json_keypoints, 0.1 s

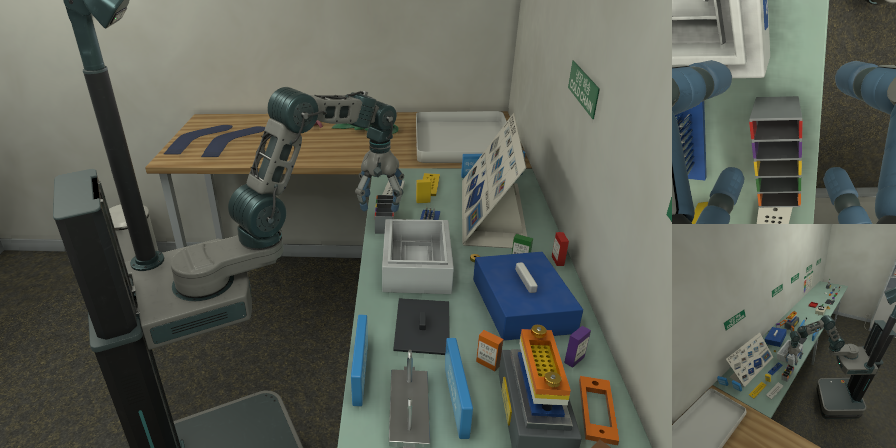R 621 102 987, 0 -1 -100, -25 97 -1, 104, tips 0 -62 157, 61 0 158, 0 61 158, -61 0 158. Base. Camera -34 -1209 1789, 31 80 -52, 92 -39 -5
{"arm": {"points": [621.5, 103.1, 1106.8, 636.6, 42.3, 987.1, 605.3, 162.2, 986.5], "thumb": [0.0, -61.6, 157.3], "index": [61.0, 0.0, 157.5], "middle": [0.0, 61.3, 157.6], "ring": [-61.3, 0.0, 157.6]}, "base": [0.0, 0.0, 0.000]}

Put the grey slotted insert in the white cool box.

{"arm": {"points": [649.6, 138.8, 1090.7, 666.4, 79.3, 970.5, 633.4, 199.3, 970.9], "thumb": [0.0, -61.3, 157.3], "index": [61.1, 0.0, 157.5], "middle": [0.0, 61.1, 157.5], "ring": [-61.1, 0.0, 157.5]}}
